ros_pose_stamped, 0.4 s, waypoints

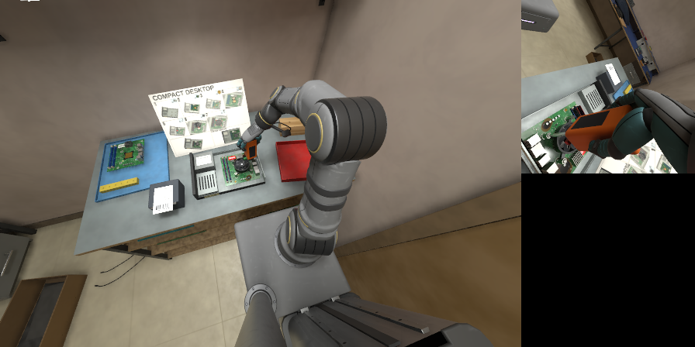R 426 62 220, 20 3 -98, -17 99 -1, 36, tips 12 14 104, 18 63 105, 4 63 105. Base. Camera 4 140 744, 48 -14 -86, -28 -96 0
pose: {position: {x: 0.4257, y: 0.0618, z: 0.2195}, orientation: {x: -0.085, y: 0.991, z: 0.005, w: 0.103}}
gripper: {position: 0.0364}
thumb: {thumb_x: 0.0122, thumb_y: 0.0138, thumb_z: 0.1043}
index: {index_x: 0.0175, index_y: 0.0627, index_z: 0.1050}
middle: {middle_x: 0.0036, middle_y: 0.0629, middle_z: 0.1052}
base: {forward: 0.0000, left: 0.0000, turn_left: 0.000}

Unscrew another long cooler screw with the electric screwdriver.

pose: {position: {x: 0.4255, y: 0.0625, z: 0.2138}, orientation: {x: -0.086, y: 0.991, z: 0.004, w: 0.103}}
gripper: {position: 0.0216}
thumb: {thumb_x: 0.0142, thumb_y: 0.0418, thumb_z: 0.0973}
index: {index_x: 0.0167, index_y: 0.0457, index_z: 0.1010}
middle: {middle_x: 0.0046, middle_y: 0.0529, middle_z: 0.1032}
base: {forward: 0.0002, left: -0.0001, turn_left: 0.000}
